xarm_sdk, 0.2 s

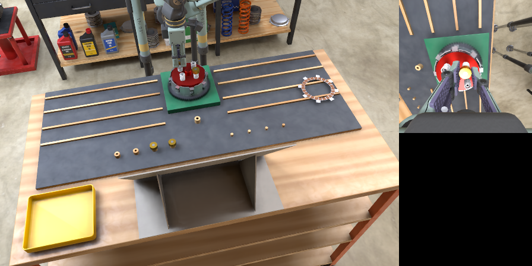R 511 -20 148, 0 0 -100, -100 9 0, 23. Base. Camera 1438 -110 926, -60 10 -79, 20 98 -3
arm.set_servo_cartesian([511.4, -20.2, 148.0, -179.9, -0.1, -95.1])
arm.set_gripper_position(161)
base.move(0.0, 0.0, 0.0)

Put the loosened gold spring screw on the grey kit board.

arm.set_servo_cartesian([510.4, -20.0, 148.1, -180.3, -0.1, -93.8])
arm.set_gripper_position(84)
base.move(-0.1, 0.0, 0.0)
